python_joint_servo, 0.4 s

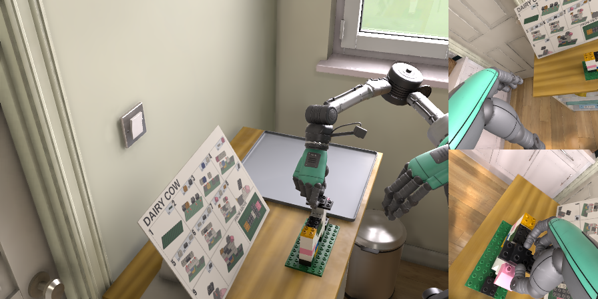R joints -30 114 56 112 127 -63 -25, 467 -189 129, -10 -1 -99, 45 89 -6, 16, tips 17 25 107, 17 68 108, 7 45 64, -10 42 58, -22 41 52. L joints 148 43 -70 116 106 -110 76, 349 95 346, 0 0 -100, -100 0 0, 96, tips 15 12 123, 21 -106 124, 4 -106 125, -13 -107 122, -28 -104 102. Torso joints 160. Base. Camera 691 751 909, 1 -84 -54, -100 2 -5
right.servo_j([-0.532, 1.987, 0.973, 1.952, 2.221, -1.093, -0.436])
right.gripper.move(0.016)
right.move_thumb(0.017, 0.025, 0.107)
right.move_index(0.017, 0.068, 0.108)
right.move_middle(0.007, 0.045, 0.064)
right.move_ring(-0.010, 0.042, 0.058)
right.move_little(-0.022, 0.041, 0.052)
left.servo_j([2.582, 0.755, -1.225, 2.022, 1.858, -1.914, 1.334])
left.gripper.move(0.096)
left.move_thumb(0.015, 0.012, 0.123)
left.move_index(0.021, -0.106, 0.124)
left.move_middle(0.004, -0.106, 0.125)
left.move_ring(-0.013, -0.107, 0.122)
left.move_little(-0.028, -0.104, 0.102)
torso.move(0.160)
base.move(0.000, 0.000, 0.000)

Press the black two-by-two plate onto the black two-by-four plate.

right.servo_j([-0.491, 1.942, 0.979, 2.005, 2.170, -1.052, -0.428])
right.gripper.move(0.023)
right.move_thumb(0.016, 0.020, 0.107)
right.move_index(0.016, 0.073, 0.108)
right.move_middle(0.007, 0.044, 0.068)
right.move_ring(-0.010, 0.042, 0.060)
right.move_little(-0.022, 0.041, 0.054)
